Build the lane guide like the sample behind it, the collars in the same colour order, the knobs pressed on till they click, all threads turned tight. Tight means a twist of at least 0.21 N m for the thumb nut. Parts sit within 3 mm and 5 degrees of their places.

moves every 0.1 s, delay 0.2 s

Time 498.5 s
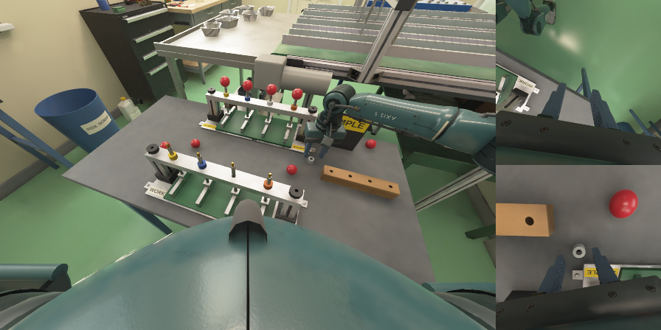C552 R557615350500600500400500507044e608549295 L382566280500600500400500498040e369540212 E500552

hold
hold
hold
R501500500500500500460
R501500500500500500460
R500500500500500500460
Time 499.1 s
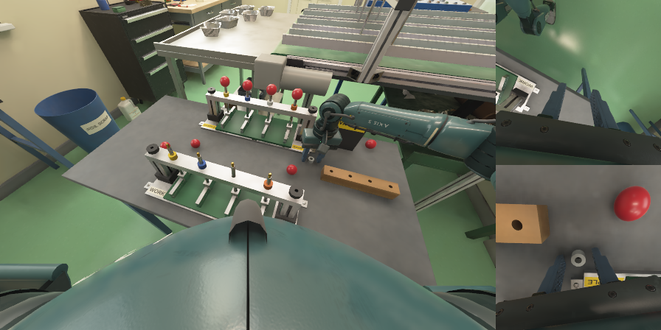C552 R557620350500600501400500507044e607551295 L382566280500600500400500498040e369540212 E500552

R500500500500500500467
hold
hold
R498495499
R495485497
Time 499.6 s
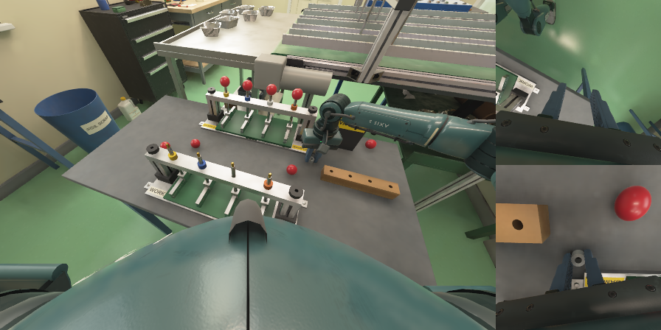C552 R557620350500600501400500507020e607551295 L382566280500600500400500498040e369540212 E500552

R485476492501500500500
R473472484502500500500
R462470478503500500500
R458468476504500499500
R456467474504500499500
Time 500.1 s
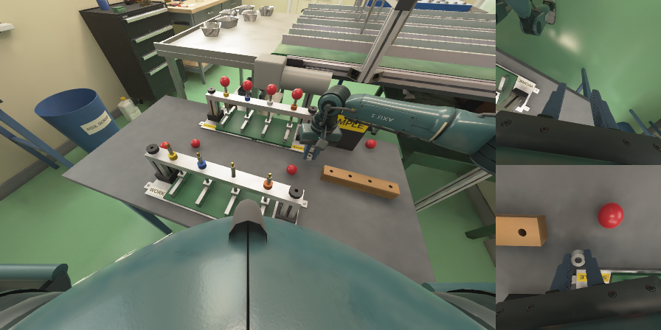C552 R551611346500600502400500507020e607548296 L382566280500600500400500498040e369540212 E500552

R456466474503500500500
R455466474503500500500
R455467475503500500500
R455467474503500500500
R456466474503500500500
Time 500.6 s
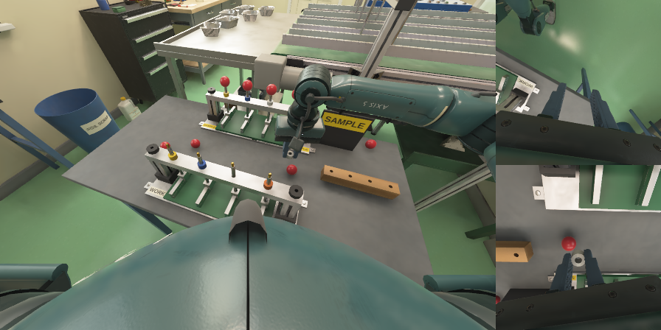C552 R528594332501600510400500507020e599542303 L382566280500600500400500498040e369540212 E500552

R456466475504500500500
R456467474504500500500
R457470475503500500500
R458473476503500500500e457469505
R468486481e467469500
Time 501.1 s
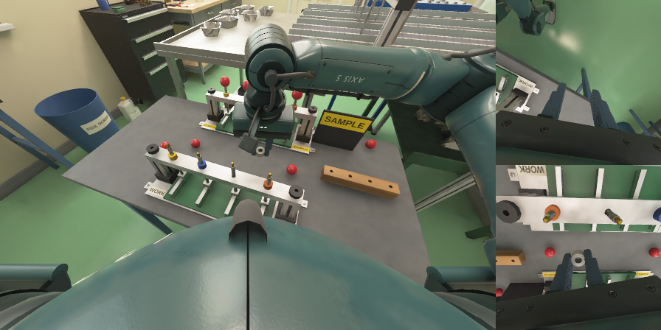C552 R505576318501599517400500508020e578532311 L382566280500600500400500498040e369540212 E500552

R482506489501500500500
R493515496
hold
R500502500
hold
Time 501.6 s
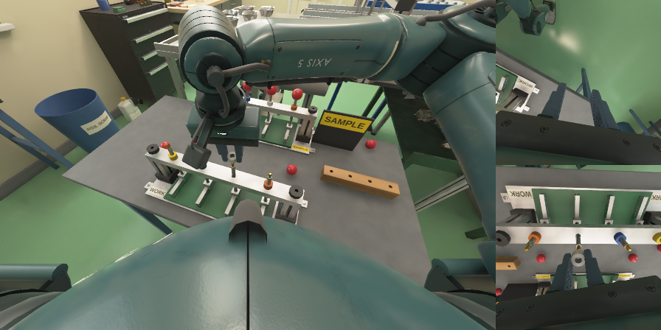C552 R491573309502598520400500508020e564523312 L382567280500600500400500498040e369540212 E500552

hold
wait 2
R499502500501499500500
R499505500
R500506499
R500506499
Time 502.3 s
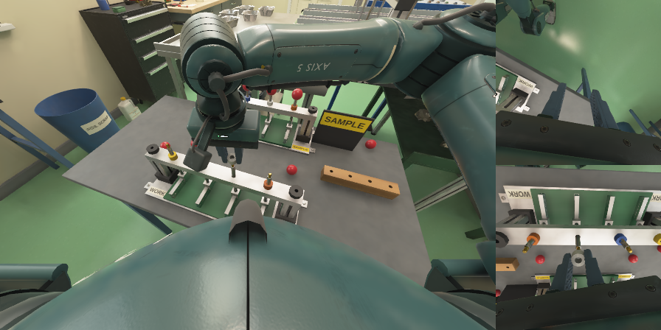C552 R491573309501598520400500507020e564523312 L382567280500600500400500498040e369540212 E500552

R500506500
R500506500
R500506499
R500505499
R500505500
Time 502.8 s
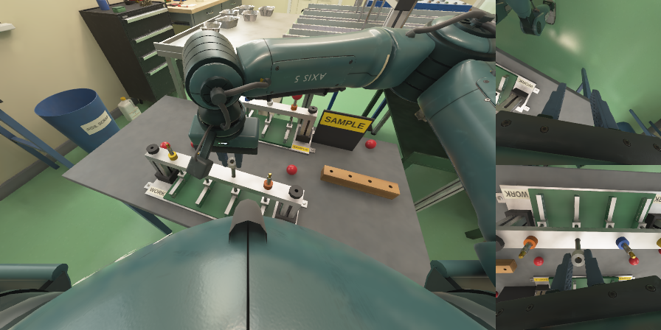C552 R491577309501598521400500507020e564525313 L382567280500600500400500498040e369540212 E500552

R500504501495500501500
R500503501489500501500
R500503501487500501500
R500504501488500501500
R500504500491501501500
